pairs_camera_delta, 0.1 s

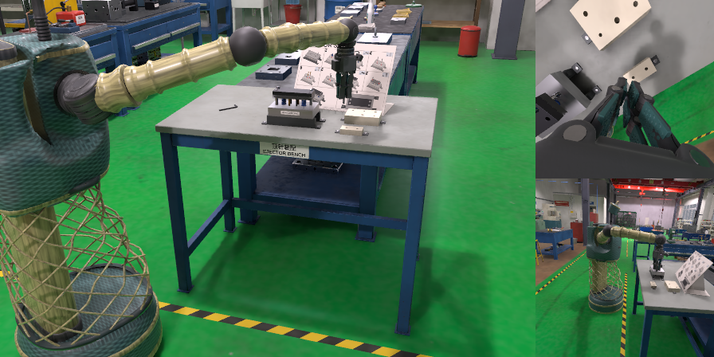R 288 -321 1972, 3 90 43, 34 39 -85, 7. Base. Camera 706, -3 -90 -42

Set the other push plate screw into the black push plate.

position x=-45 y=-42 z=+16 rotation rx=-0.1 ry=+4.8 rz=+2.8 grip=-7 | base forward=+0 left=+0 turn_left=+0.0
